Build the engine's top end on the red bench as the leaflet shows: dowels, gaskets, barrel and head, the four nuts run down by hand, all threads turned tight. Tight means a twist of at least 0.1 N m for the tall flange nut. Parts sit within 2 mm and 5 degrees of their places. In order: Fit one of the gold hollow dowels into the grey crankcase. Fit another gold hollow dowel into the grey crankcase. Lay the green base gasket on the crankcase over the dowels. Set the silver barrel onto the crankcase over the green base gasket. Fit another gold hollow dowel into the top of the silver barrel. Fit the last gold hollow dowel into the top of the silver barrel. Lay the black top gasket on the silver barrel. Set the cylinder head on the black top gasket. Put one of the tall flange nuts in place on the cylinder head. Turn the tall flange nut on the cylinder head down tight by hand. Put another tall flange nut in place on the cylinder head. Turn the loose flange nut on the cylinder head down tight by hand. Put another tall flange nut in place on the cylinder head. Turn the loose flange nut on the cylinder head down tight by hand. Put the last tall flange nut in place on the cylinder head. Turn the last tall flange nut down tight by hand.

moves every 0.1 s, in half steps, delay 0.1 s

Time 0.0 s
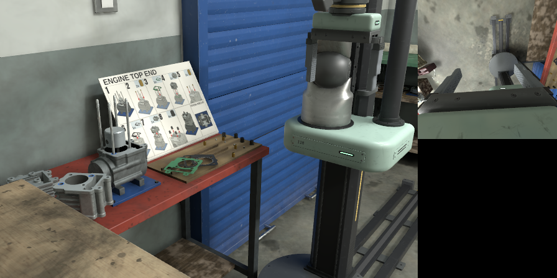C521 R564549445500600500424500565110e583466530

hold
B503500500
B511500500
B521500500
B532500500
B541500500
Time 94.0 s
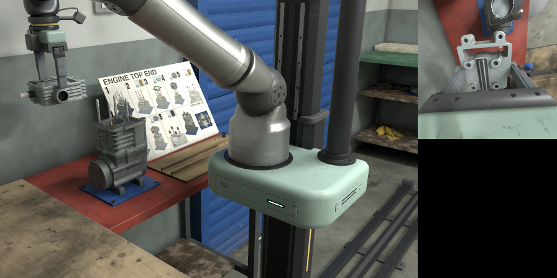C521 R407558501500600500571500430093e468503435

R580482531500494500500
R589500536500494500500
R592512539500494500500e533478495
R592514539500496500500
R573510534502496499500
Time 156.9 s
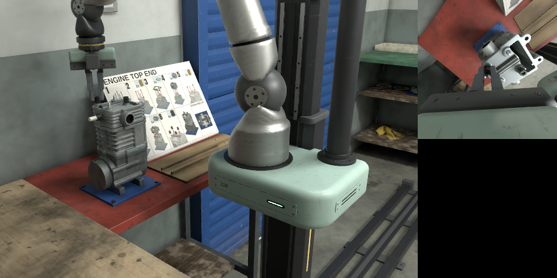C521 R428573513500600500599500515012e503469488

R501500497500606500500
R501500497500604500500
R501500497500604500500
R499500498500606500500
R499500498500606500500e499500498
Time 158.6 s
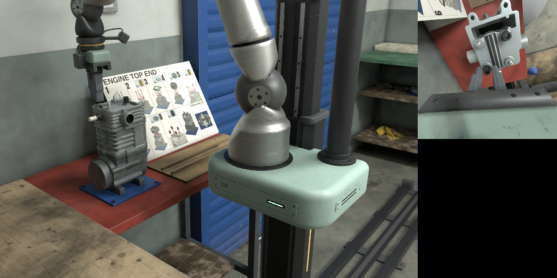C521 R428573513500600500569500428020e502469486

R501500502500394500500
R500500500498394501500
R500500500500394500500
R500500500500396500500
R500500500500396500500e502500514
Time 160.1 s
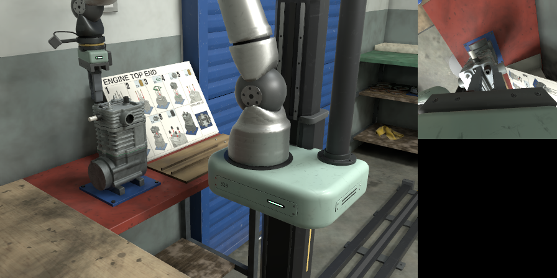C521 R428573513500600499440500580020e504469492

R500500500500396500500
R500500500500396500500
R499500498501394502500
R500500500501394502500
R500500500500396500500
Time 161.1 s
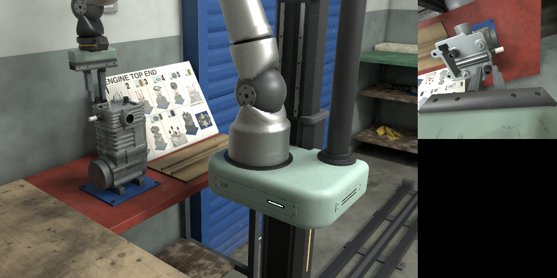C521 R428573513500600500421500438020e505470496

hold
hold
hold
R500500500500508500500
R500500500500544500500
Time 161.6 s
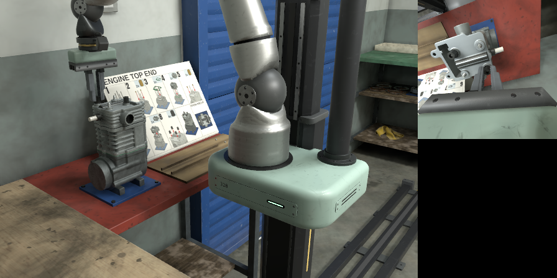C521 R428573513500600500421500439012e505470496

R500500500500584500500
R500500500500602500500
R500500500500604500500e498500496
R500500500500606500500
R500500500500606500500
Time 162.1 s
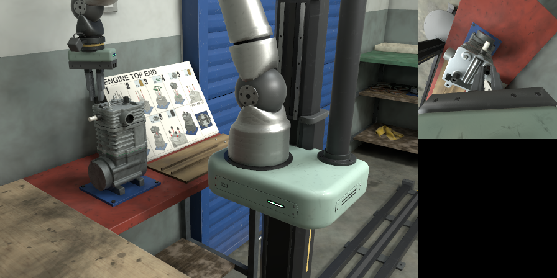C521 R428573513500600500402500517012e505469495

R502500499500604500500
R502500499500604500500
R502500499499606498500
R502500499499606498500
R502500499500606500500
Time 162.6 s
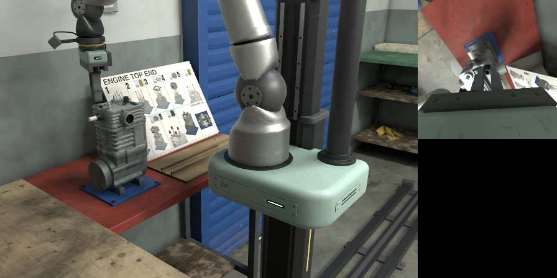C521 R428573513500600500462500593012e504469492

R502500499500606500500
R502500499500604500500
R502500499500604500500e499500498
R502500499500606500500
R502500499500606500500
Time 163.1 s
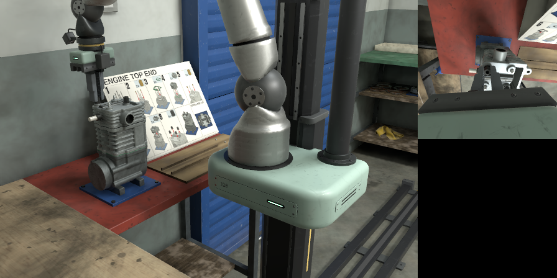C521 R428573513500600500549500587012e503469490

R502500499500604500500
R502500499500604500500
R502500499498606501500
R502500499498606501500
R502500499500604500500
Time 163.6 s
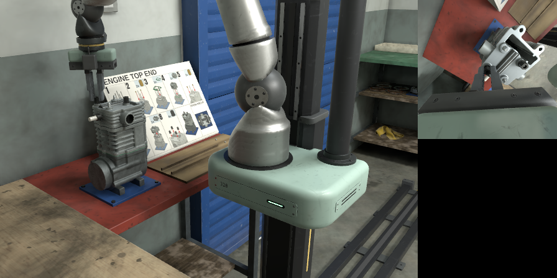C521 R428573513500600500600500494012e502469488

R502500499500604500500
R502500499499606498500
R502500499499606498500e497500499
R500500500500606500500
R500500500500598500510
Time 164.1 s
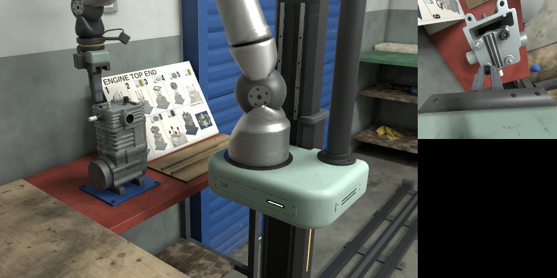C521 R428573513500600500548500413012e502469486

R500500500500560500508
R500500500500520500500
hold
hold
hold
R500500500500456500500
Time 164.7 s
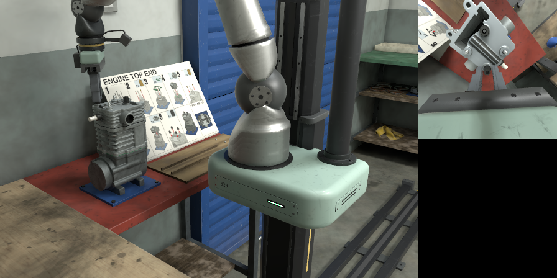C521 R428573513500600500514500401020e501469485

R500500500500410500500
R500500500500396500500
R500500500500396500500
R500500500500394500500
R500500500500394500500
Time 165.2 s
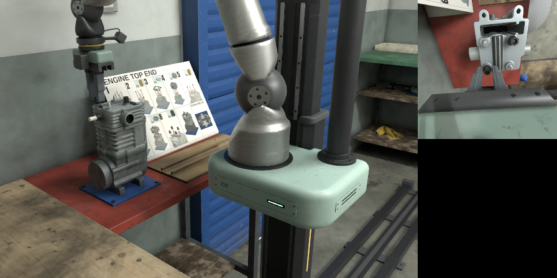C521 R428574513500600500583500444020e502469486

R500500500500394500500
R500500500500396500500
R500500500500396500500e505500513
R500500500500394500500
R501500502500394500500
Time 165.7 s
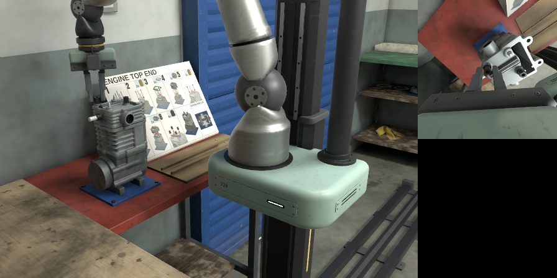C521 R428574513500600500592500540020e502469488

R499500498500396500500
R500500500500396500500
R501500502500394500500
R500500500500394500500
R499500498500396500500
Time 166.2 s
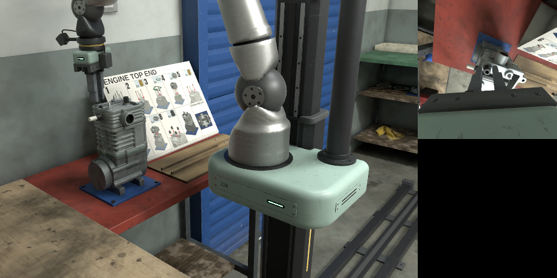C521 R428574513500600500515500599020e503469490

R500500500500396500500
R500500500500394500500e504500514
R500500500500394500500
R501500502500396500500
R500500500500396500500
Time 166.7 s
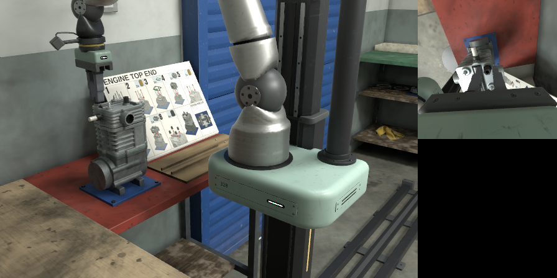C521 R428574513500600500425500566020e504469493

R500500500500394500500
R500500500500394500500
R500500500500396500500
R500500500500396500500
R500500500500402500500e506502515
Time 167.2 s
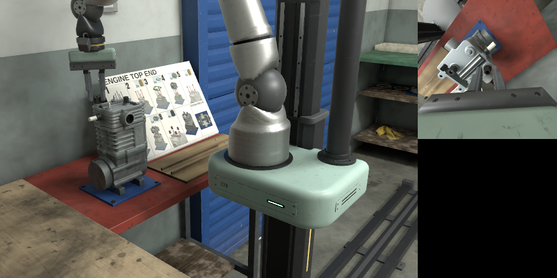C521 R428573513500600500404500472020e504470495

R500500500501438502500
hold
R499500498500498500500
R499500498499500498480
R500500500
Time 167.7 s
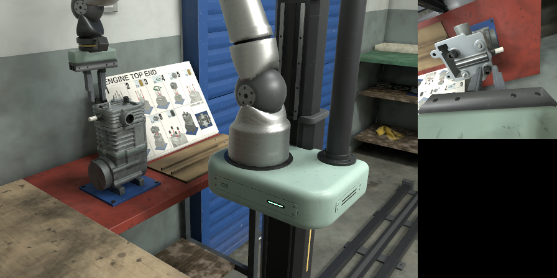C521 R428574513500600500421500438020e505470497

hold
hold
R500500500501508502500
R500500500501546502500
R500500500500584500500
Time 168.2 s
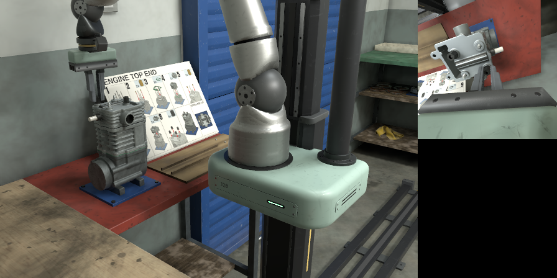C521 R428574513500600500417500444012e505470497

R500500500500602500500
R500500500500606500500
R500500500500606500500
R500500500500604500500
R500500500500604500500
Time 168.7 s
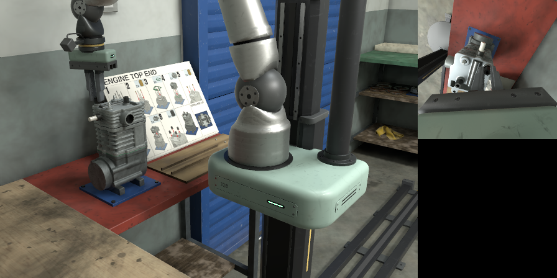C521 R428574513500600500407500537012e504470494

R502500499500606500500
R502500499500606500500
R502500499500604500500
R502500499500604500500e499500498
R502500499500606500500
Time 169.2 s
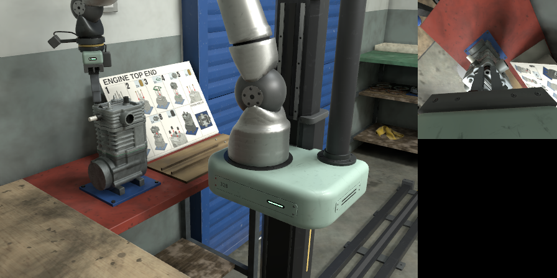C521 R428574513500600500481500598012e503469491

R502500499500606500500
R502500499500604500500
R502500499498604501500
R502500499498606501500
R502500499500606500500
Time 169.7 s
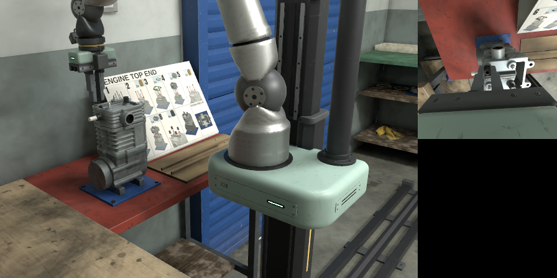C521 R428574513500600500573500568012e503469490

R502500499499606498500
R502500499499606498500
R502500499500604500500
R502500499500604500500e499498498
R502500499500604500500
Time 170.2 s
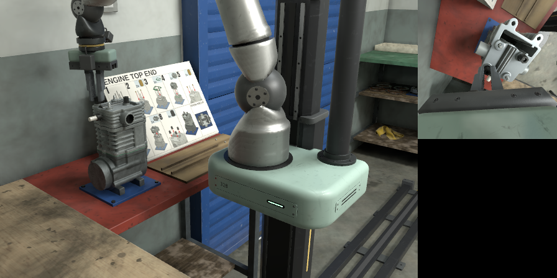C521 R428574513500600500597500475012e502469487

R502500499500606500500
R499500498500606500500
R500500500500606500500
R500500500500598500500
R500500500500560500500
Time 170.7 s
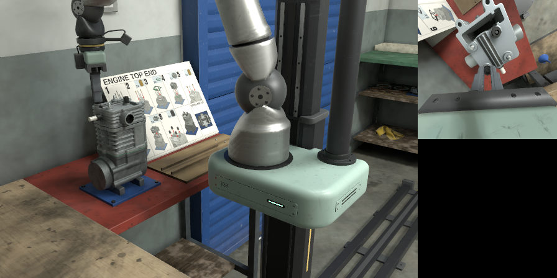C521 R428574513500600500531500405012e501469485

R500500500500520500500
hold
hold
R500500500500500500510
R500500500500500500508
hold
